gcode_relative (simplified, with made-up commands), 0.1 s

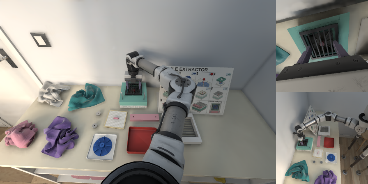R 871 55 91, 0 0 -100, 2 -100 0, 72. Base. Head 2 46. Camera 251 3 678, 70 3 -72, 4 -100 0

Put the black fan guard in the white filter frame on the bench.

G91 G1 X0.2 Y0.1 Z-0.7
